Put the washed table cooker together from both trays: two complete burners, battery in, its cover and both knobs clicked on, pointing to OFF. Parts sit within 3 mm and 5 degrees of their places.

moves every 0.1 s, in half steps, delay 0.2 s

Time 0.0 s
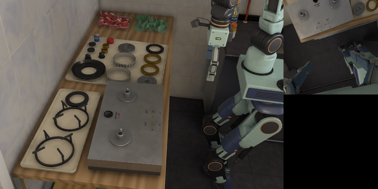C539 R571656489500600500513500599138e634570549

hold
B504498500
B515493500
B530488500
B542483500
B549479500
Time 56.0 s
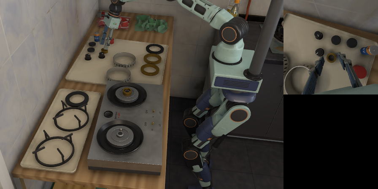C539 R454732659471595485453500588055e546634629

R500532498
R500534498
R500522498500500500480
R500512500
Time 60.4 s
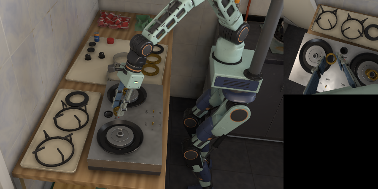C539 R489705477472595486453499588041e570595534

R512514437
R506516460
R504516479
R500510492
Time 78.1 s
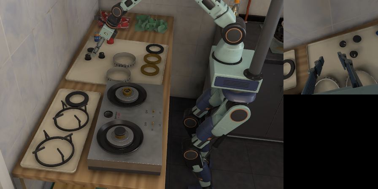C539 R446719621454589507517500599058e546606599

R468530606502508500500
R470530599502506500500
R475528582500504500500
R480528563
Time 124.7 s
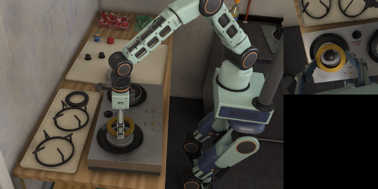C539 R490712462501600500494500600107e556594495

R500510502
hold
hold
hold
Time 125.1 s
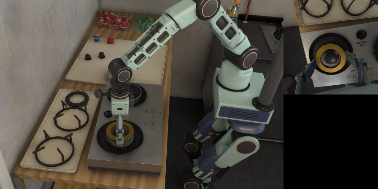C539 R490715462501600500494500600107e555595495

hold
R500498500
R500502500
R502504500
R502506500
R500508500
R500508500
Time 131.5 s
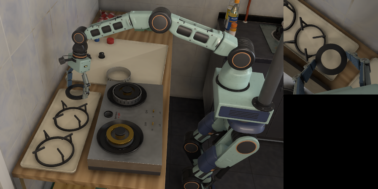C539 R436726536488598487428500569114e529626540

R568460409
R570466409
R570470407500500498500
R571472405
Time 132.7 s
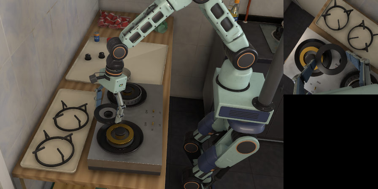C539 R480708475487598488428500570114e556588512

R534518455
R521522471
R509520486
R503512495
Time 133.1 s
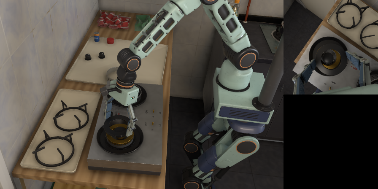C539 R489711463488598488428500569114e558588506

hold
hold
hold
R500502500
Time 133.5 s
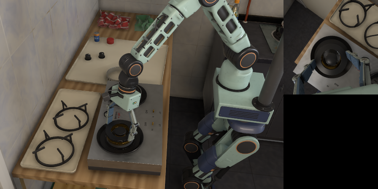C539 R490714462488598487428500569114e557589506

R500506500
R500508500
R500508500
R500508500
R500508500
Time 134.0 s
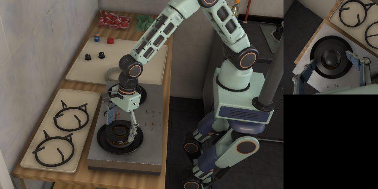C539 R490715462488598487428500569114e557589506

R500508500
R500508500
hold
hold
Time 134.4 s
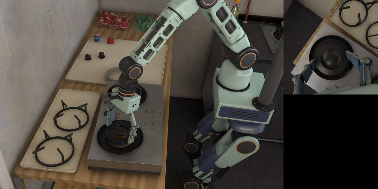C539 R490717462488598487428500569114e556590505

hold
R500500500500500500510
hold
hold
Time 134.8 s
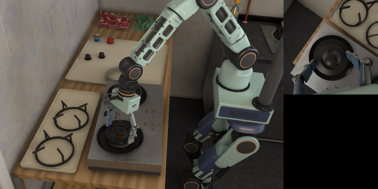C539 R490717462488598487428500569117e556590505

hold
R500498500
R500484500
R498468502
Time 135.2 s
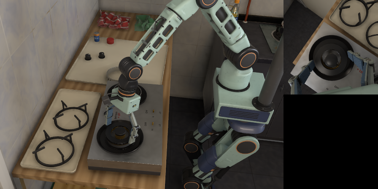C539 R490717462488598487428500569125e556590505

R490464512
R478470525502500498480
R461480540502502498500
R448488555504504497460
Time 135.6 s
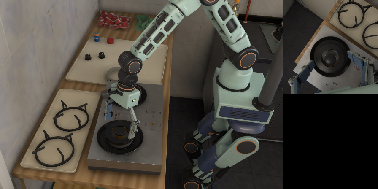C539 R488710464488599488428500569124e558588508

R438494567505504495500
R434500570505504495460
R433508572505506495472
R434510570505506495466
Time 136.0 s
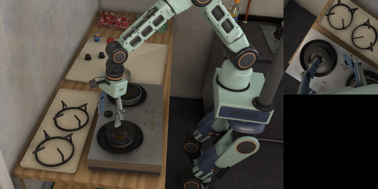C539 R475709478491599491430500572077e551593512

R434512570505506495500
R434516570507506495471
R434520572507506495500
R436524568506504497500
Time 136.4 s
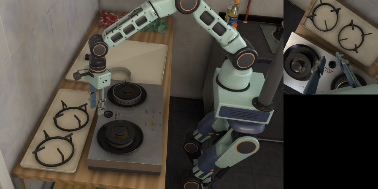C539 R460711494496600496434501575032e541603516

R438528567504504497500
R443530562504504497500
R453532550504504499500
R464532535
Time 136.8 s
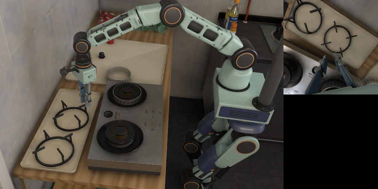C539 R447717508500600499436501577026e530619521

R478528521
R488522512
R495512505500500500500
hold
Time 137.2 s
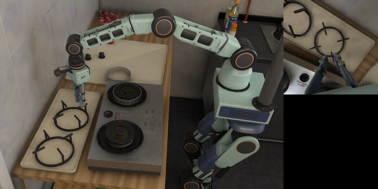C539 R442723514500600500437500577026e526628522

hold
hold
R500518500
R500534500
R500536500
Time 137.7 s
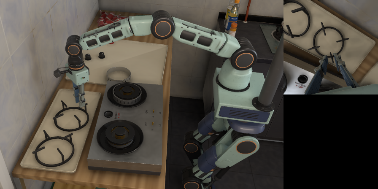C539 R442724514500600500437500577026e526630522

R498524498500500500474
R498512500
R500506500
hold
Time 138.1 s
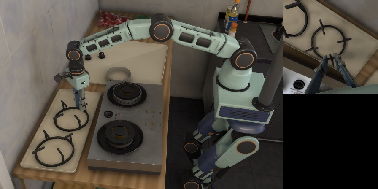C539 R442731514500600500437500577024e525633522

hold
hold
hold
hold
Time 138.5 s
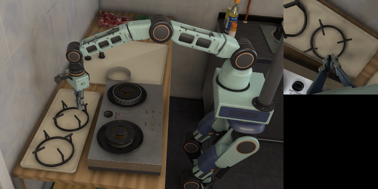C539 R441731514500600500437500577005e525633522

R500496500
R500478500
R500458500
R500440500
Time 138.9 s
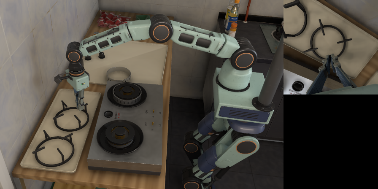C539 R442731514501600500437501577005e525633522

R506434501
R520430508
R542430516
R564430524500498502500
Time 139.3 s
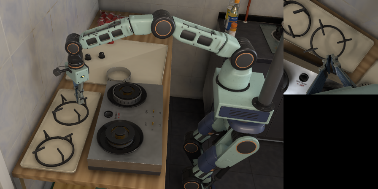C539 R442718514500600500437500577005e528623523

R581436531
R595442537500498498500e576396516
R601450537
R605458539500498498500
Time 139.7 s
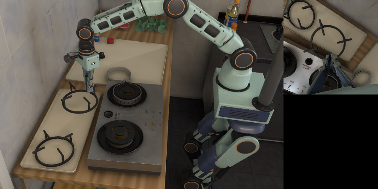C539 R457704520499600501436499577005e543600526

R606466541
R603474539500498498500
R601482539500498498500
R593496537
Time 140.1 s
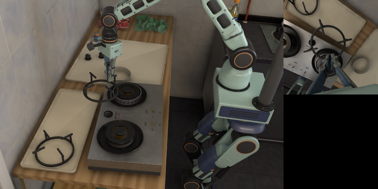C539 R480696529499600500435499576005e562583530

R579508531
R559518521500498498500
R542526516
R522526510
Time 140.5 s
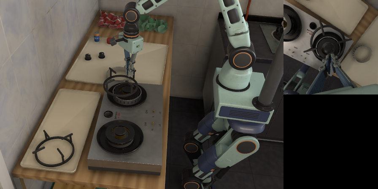C539 R499696536499600500434500575005e574576531

R509522504
hold
R500502500
hold
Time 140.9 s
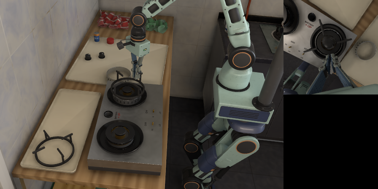C539 R504701537500600500433500575005e573577532

hold
R498500500
R496502503
R496506503498500502500
R498508500
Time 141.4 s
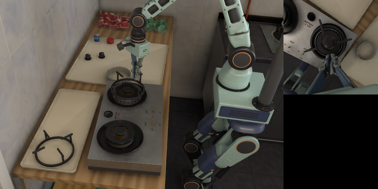C539 R503702538500600500433500575005e573577532

R500508500
R500508500
R500510500
R500508500
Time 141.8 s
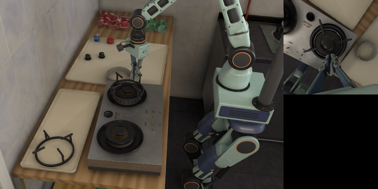C539 R503704538500600500433500575005e572578532

R500508500
R500508500
R500508500
R500508500
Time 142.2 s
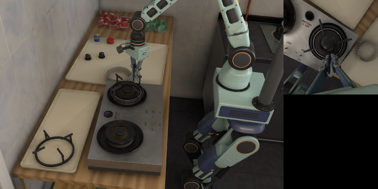C539 R503706538500600500433500575005e570578532

R500510500
R500510500
R500508500
R500506500
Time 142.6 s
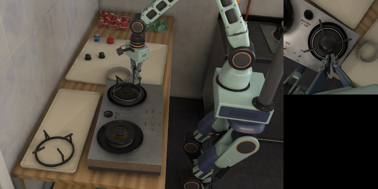C539 R503709538500600500433500575005e569579533

R500508500
R500508500
R500506500
R500502500
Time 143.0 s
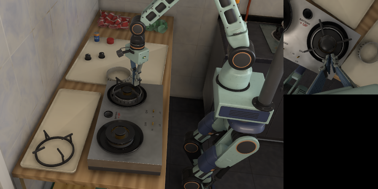C539 R503711538500600500433500575005e567580533

hold
hold
R500502500500500500514
hold
hold
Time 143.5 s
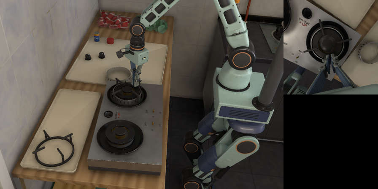C539 R503711538500600500433500575005e567580533

hold
R500488500
R500470500
R500460502
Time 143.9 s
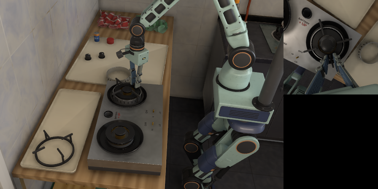C539 R503711538500600500433500575020e568580533

R497464507
R490478522500502500512
R482492544500504500500
R475504560500508500533
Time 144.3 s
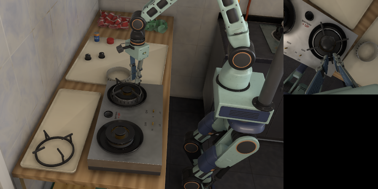C539 R502704539499600500433500575020e571578533

R472514567500510500500
R471520569500512500533
R471524571500512500500
R473526570500512500537
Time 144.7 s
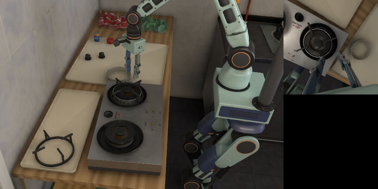C539 R497705552500600500438500579056e565582539

R472528567500514500500
R472532567502514502533
R472536567502514502500
R474536564500514502535
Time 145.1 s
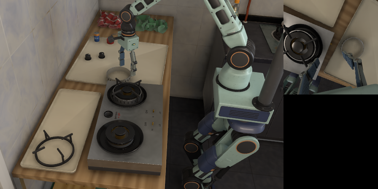C539 R491711567500600499447501584100e557589546

R474540564500514500500
R473546562502514500500
R473552560502512502500
R478554553500510502500
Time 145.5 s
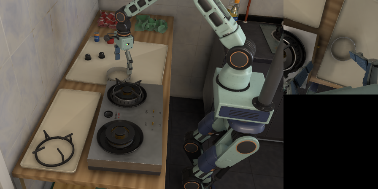C539 R485720582501600499456501590138e549599553

R484554542500508502500
R489546527
R494532511
R499520504
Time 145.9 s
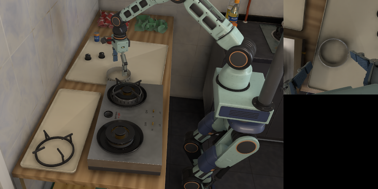C539 R481732592501600499462501593138e543610560

R500508500
hold
hold
hold
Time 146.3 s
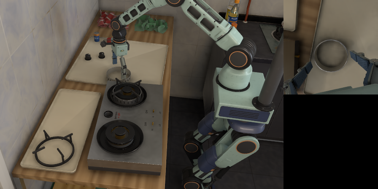C539 R481735593500600500462500593138e543611560

R498512500
R496524501
R498530500
R498526500
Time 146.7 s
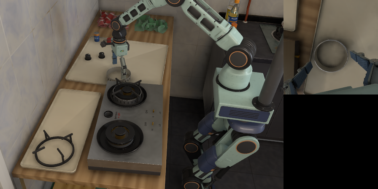C539 R480737593500600500462500593138e542613561

R500522500
R500516500500502500488
R500508500
hold
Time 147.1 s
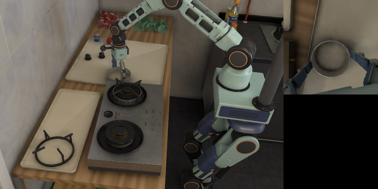C539 R480742593500600500462500593138e540616561

hold
hold
R500502500500500500493
R500498500500500500504
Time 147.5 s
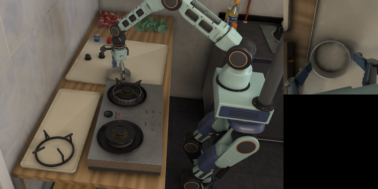C539 R480743593500600500463500593132e540616561

R500480500
R500454500
R501428496
R502410489
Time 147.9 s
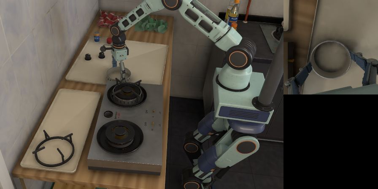C539 R480740593500600500463500593132e542613561

R501400473
R503398453
R506410426
R508422407
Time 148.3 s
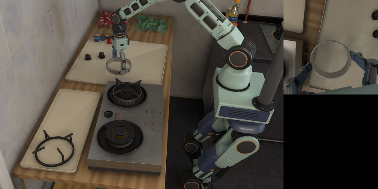C539 R480720589499600500463500593132e549601554

R510438392
R510450384
R509464380
R510472376
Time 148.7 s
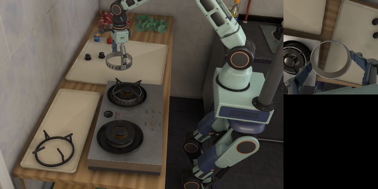C539 R482704568499600500463499593132e556589542

R510482376
R510488374e516484446
R510492372e512490447
R510496374
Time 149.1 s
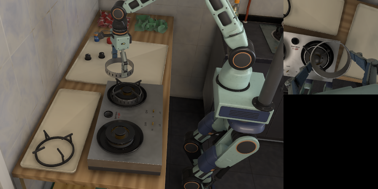C539 R484698541500600501463499593132e561584530

R510502374
R508508374
R508512374
R509514376
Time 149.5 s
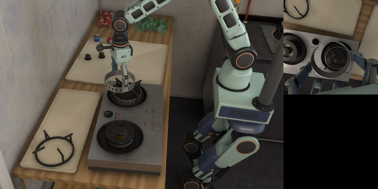C539 R486698513500600501463499593132e562583519

R511518378
R511524378
R509528390
R508530403
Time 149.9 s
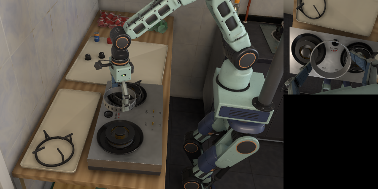C539 R488702485500600501463499593132e559587508

R506532424
R503532442
R501528465
R501522484
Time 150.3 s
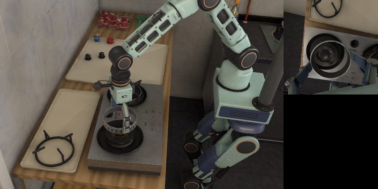C539 R490709466500600501463499593132e556592500

R501512494
R500504500
hold
hold
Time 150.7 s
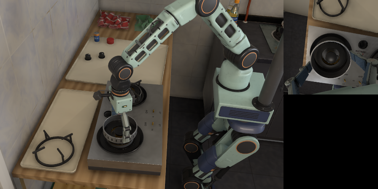C539 R490713462500600500463500593132e555594498

hold
hold
R500502500
R502504500
R502508500
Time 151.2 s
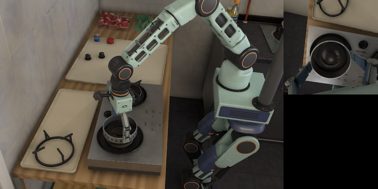C539 R490713462500600500463500593132e554594498

R500510500
R500510502
R500510502
R500510500
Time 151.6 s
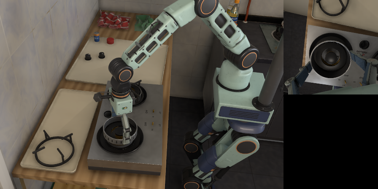C539 R490715462500600500463500593132e554594498

R498510500
R500510500
R500510500500500502500
R500510500
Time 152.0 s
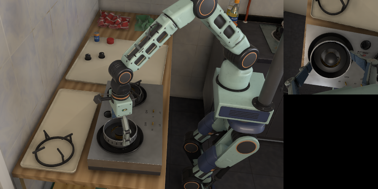C539 R490717462500600500463500593132e553595497

R500510500
R500510500
R500510500
R500510500
